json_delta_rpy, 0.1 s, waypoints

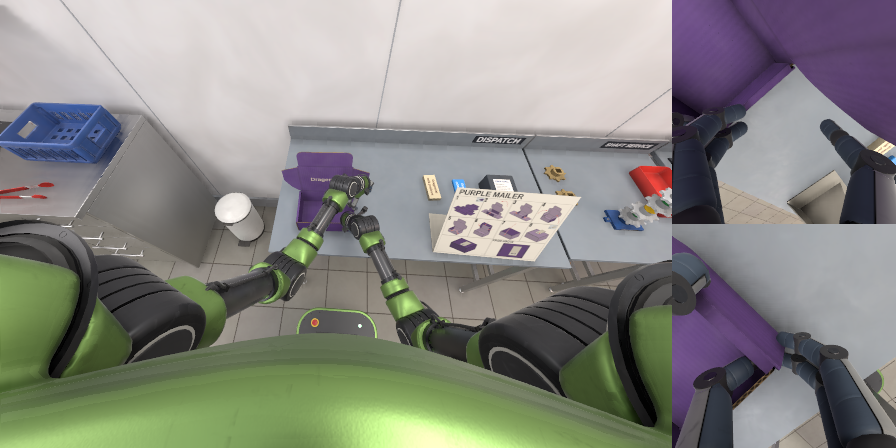R 509 -41 34, 22 -12 -97, -62 -78 -5, 0, tips 0 -18 142, 12 1 145, -12 -4 143. L 623 -71 107, 19 -15 -97, 73 -64 24, 81, tips 0 50 146, 12 -48 143, -12 -48 147. Base. Camera 88 4 917, 45 3 -89, 7 -100 0

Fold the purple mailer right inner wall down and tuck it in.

{"right": {"position": {"x": 0.3, "y": 0.2, "z": -2.0}, "rotation": {"roll": 0.5, "pitch": 0.0, "yaw": 0.0}, "thumb": {"thumb_x": 0.0, "thumb_y": 14.7, "thumb_z": -5.8}, "index": {"index_x": 0.0, "index_y": -17.7, "index_z": -10.9}, "middle": {"middle_x": 0.0, "middle_y": -6.7, "middle_z": -3.7}}, "left": {"position": {"x": -1.6, "y": -0.5, "z": -20.4}, "rotation": {"roll": -1.8, "pitch": -1.0, "yaw": -0.9}, "grip": 0.66, "thumb": {"thumb_x": 0.0, "thumb_y": 0.3, "thumb_z": 0.0}, "index": {"index_x": 0.0, "index_y": -2.3, "index_z": 6.1}, "middle": {"middle_x": 0.0, "middle_y": 0.0, "middle_z": -0.1}}, "base": {"forward": -0.1, "left": -0.1, "turn_left": 0.0}}
